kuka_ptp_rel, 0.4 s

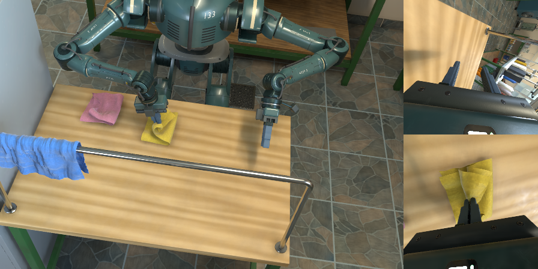R joints 70 41 -80 118 79 -81 75, 378 -83 842, 0 23 -97, 0 97 23, 2. L joints 69 76 -71 127 45 -62 -31, 505 305 956, 76 -1 -65, 65 -1 76, 49. Torso joints 334. Base. Camera 1474 107 2210, -61 -1 -79, -11 99 7

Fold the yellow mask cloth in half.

R: PTP_REL {A1 -0.48, A2 0.68, A3 -0.05, A4 0.11, A5 -0.18, A6 0.59, A7 -0.60}
R: GRIP(0.0)
